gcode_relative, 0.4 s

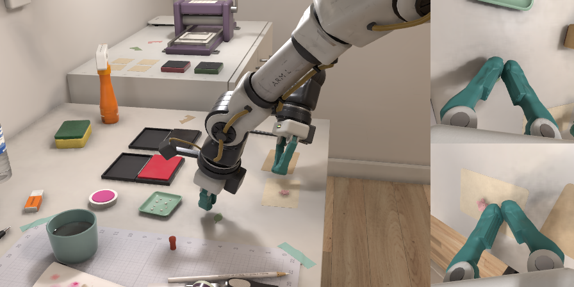R 480 35 30, 17 54 -82, 45 -79 -42, 0. L 590 171 30, 28 -27 -92, -23 -95 21, 0. Camera 401 852 476, 22 -87 -43, -97 -23 -3

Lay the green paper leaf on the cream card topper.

T1 G91 G1 X-1.6 Y-0.4 Z-12.8
T2 G91 G1 X-10.8 Y4.8 Z-7.7
